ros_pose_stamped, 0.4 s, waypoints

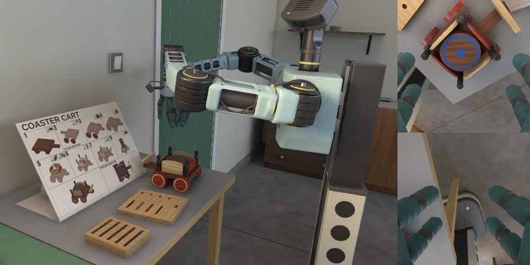R 561 -224 158, 1 -1 -100, -30 -95 0, 47, tips 19 -32 131, 19 32 131, -19 31 131, -19 -31 131. L 489 63 241, 0 0 -100, 70 -72 0, 94, tips 19 55 131, 19 -55 131, -19 -55 131, -19 55 131. Base. Camera 91 1117 533, 26 -92 -28, -96 -28 5
right_pose: {position: {x: 0.5609, y: -0.2237, z: 0.1581}, orientation: {x: 0.988, y: -0.151, z: 0.005, w: 0.002}}
right_gripper: {position: 0.0469}
right_thumb: {thumb_x: 0.0185, thumb_y: -0.0316, thumb_z: 0.1313}
right_index: {index_x: 0.0186, index_y: 0.0316, index_z: 0.1314}
right_middle: {middle_x: -0.0186, middle_y: 0.0310, middle_z: 0.1308}
right_ring: {ring_x: -0.0186, ring_y: -0.0315, ring_z: 0.1312}
left_pose: {position: {x: 0.4893, y: 0.0625, z: 0.2412}, orientation: {x: 0.926, y: 0.377, z: 0.001, w: 0.001}}
left_gripper: {position: 0.0937}
left_thumb: {thumb_x: 0.0187, thumb_y: 0.0549, thumb_z: 0.1309}
left_index: {index_x: 0.0186, index_y: -0.0550, index_z: 0.1313}
left_middle: {middle_x: -0.0186, middle_y: -0.0547, middle_z: 0.1313}
left_ring: {ring_x: -0.0186, ring_y: 0.0549, ring_z: 0.1313}
base: {forward: 0.0000, left: 0.0000, turn_left: 0.000}

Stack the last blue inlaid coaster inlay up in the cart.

right_pose: {position: {x: 0.5609, y: -0.2238, z: 0.1582}, orientation: {x: 0.988, y: -0.151, z: 0.005, w: 0.002}}
right_gripper: {position: 0.0468}
right_index: {index_x: 0.0186, index_y: 0.0315, index_z: 0.1315}
right_middle: {middle_x: -0.0186, middle_y: 0.0308, middle_z: 0.1309}
right_ring: {ring_x: -0.0186, ring_y: -0.0314, ring_z: 0.1312}
left_pose: {position: {x: 0.4958, y: 0.0640, z: 0.2780}, orientation: {x: 0.926, y: 0.377, z: 0.002, w: -0.001}}
left_gripper: {position: 0.0940}
left_thumb: {thumb_x: 0.0187, thumb_y: 0.0551, thumb_z: 0.1309}
left_index: {index_x: 0.0186, index_y: -0.0553, index_z: 0.1312}
left_middle: {middle_x: -0.0186, middle_y: -0.0548, middle_z: 0.1312}
left_ring: {ring_x: -0.0186, ring_y: 0.0549, ring_z: 0.1312}
base: {forward: 0.0000, left: -0.0001, turn_left: 0.000}
